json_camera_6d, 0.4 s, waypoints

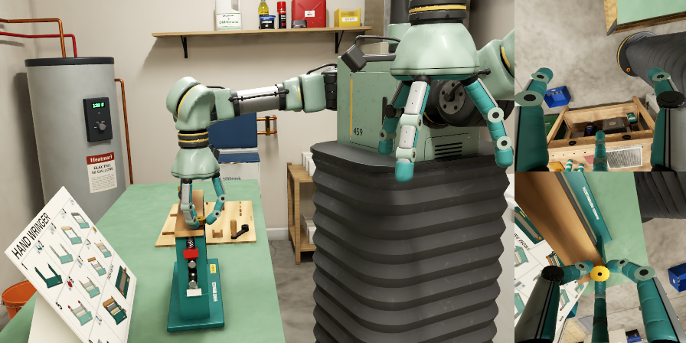R -118 96 964, 4 97 22, 66 14 -74, 23, tips 0 -20 146, 17 10 146, -16 9 146. L 203 -18 557, 3 97 23, -39 -20 90, 142, tips 0 82 147, 71 -41 147, -71 -41 147. Base. Camera 539, -3 -97 -22
{"right": {"position": [-0.118, 0.096, 0.964], "rotation": [0.754, -0.175, 0.633, 0.656, 0.143, -0.741], "gripper": 0.023, "thumb": [0.000, -0.020, 0.146], "index": [0.017, 0.010, 0.146], "middle": [-0.016, 0.009, 0.146]}, "left": {"position": [0.203, -0.018, 0.557], "rotation": [-0.922, 0.117, -0.370, -0.387, -0.196, 0.901], "gripper": 0.142, "thumb": [0.000, 0.082, 0.147], "index": [0.071, -0.041, 0.147], "middle": [-0.071, -0.041, 0.147]}, "base": [0.000, 0.000, 0.000]}

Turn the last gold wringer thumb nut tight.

{"right": {"position": [-0.119, 0.096, 0.965], "rotation": [0.991, -0.007, -0.136, -0.131, 0.222, -0.966], "gripper": 0.027, "thumb": [0.000, -0.023, 0.146], "index": [0.019, 0.011, 0.147], "middle": [-0.019, 0.011, 0.146]}, "left": {"position": [0.203, -0.018, 0.557], "rotation": [-0.922, 0.117, -0.370, -0.387, -0.195, 0.901], "gripper": 0.142, "thumb": [0.000, 0.082, 0.147], "index": [0.071, -0.041, 0.147], "middle": [-0.071, -0.041, 0.147]}, "base": [0.000, 0.000, 0.000]}
